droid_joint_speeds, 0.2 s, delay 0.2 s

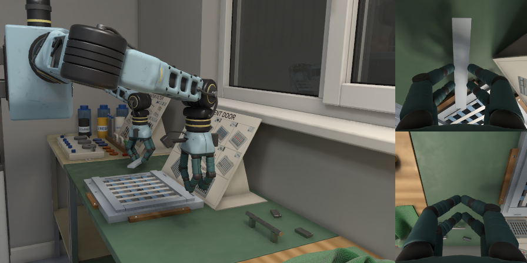R joints 61 93 -75 125 83 -77 -57, 352 -375 135, 0 0 -100, 0 100 0, 0, tips 19 -7 131, 19 6 130, -19 8 130, -19 -5 130. L joints 79 55 -105 113 -107 71 20, 410 206 57, 2 1 -100, 74 -67 1, 21, tips 19 18 130, 19 -19 130, -19 -19 130, -19 18 130. Torso joints 687. Base. Camera -47 -1134 421, 46 87 -18, 89 -46 3

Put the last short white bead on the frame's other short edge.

[0.00, 0.00, 0.00, 0.00, 0.00, 0.00, 0.00, 1.00, 0.000, 0.000, 0.000, 0.000, 0.000, 0.000, 0.000, 0.000, 0.000, 0.000, 0.000, 0.000, -0.02, -0.44, -0.11, 0.30, -0.21, 0.14, -0.50, 0.95, 0.000, 0.000, 0.000, 0.000, 0.000, 0.000, 0.000, 0.000, 0.000, 0.000, 0.000, 0.000, 0.000, 0.000, 0.000, 0.00]
